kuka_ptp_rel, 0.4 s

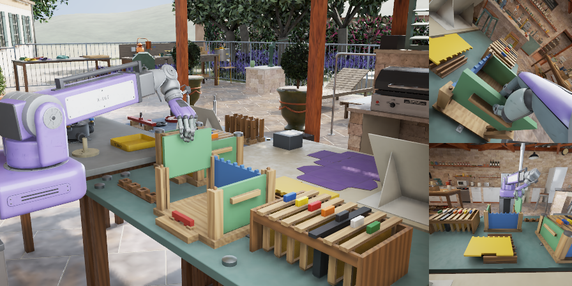R joints -15 96 55 -36 -104 99, 576 30 1040, -1 1 -100, -1 -100 -1, 7, tips 15 40 123, 21 61 123, 4 62 125, -12 68 119, -28 70 108. Torso joints 691. Base. Camera -298 -1147 1398, 62 74 -25, 76 -65 0

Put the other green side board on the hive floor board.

PTP_REL {A1 -0.08, A2 -6.45, A3 -0.6, A4 0.76, A5 5.19, A6 3.89}
GRIP(0.0)
